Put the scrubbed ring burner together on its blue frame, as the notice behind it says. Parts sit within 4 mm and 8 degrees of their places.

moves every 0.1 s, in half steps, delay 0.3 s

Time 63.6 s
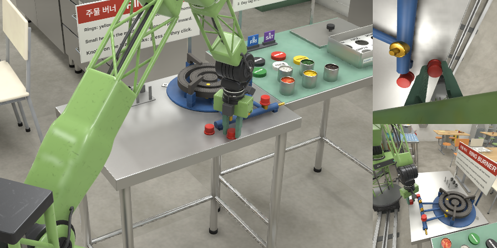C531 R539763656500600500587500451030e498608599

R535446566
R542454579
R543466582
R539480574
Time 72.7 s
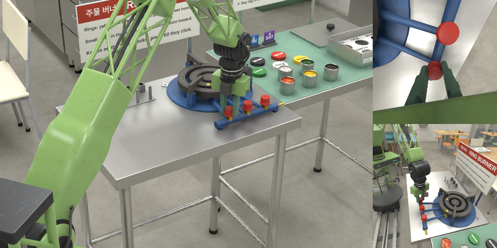C531 R538755674500600500587500451030e494610604

R502490501
R500470500
R498444496500500500506
R493420489
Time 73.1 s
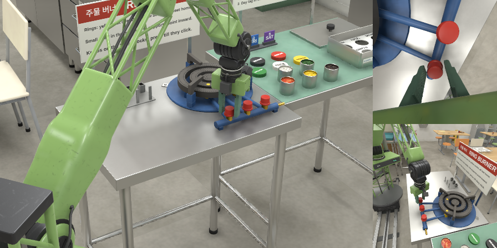C531 R537754673499600499587500451042e494609604

R486410479500500500518
R480414467
R479434466500500500515
R482456471
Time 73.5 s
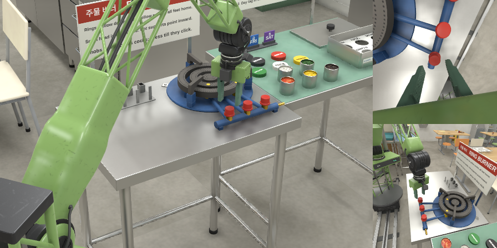C531 R537740672499600500587500451050e491603599

R490476484
hold
hold
R500502500
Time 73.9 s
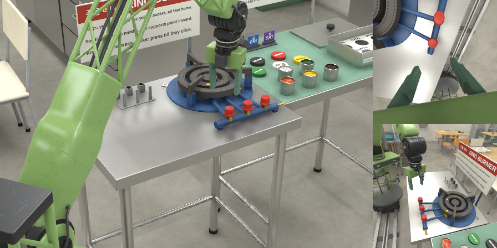C531 R532727665500600500587500451070e485592590

hold
hold
hold
hold
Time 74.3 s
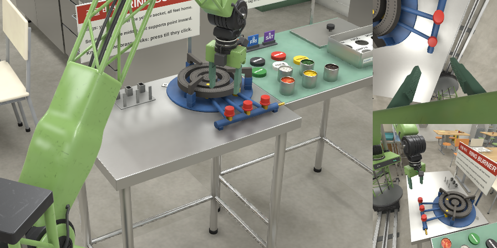C531 R532726665499600500587500451070e484591589

hold
hold
hold
hold
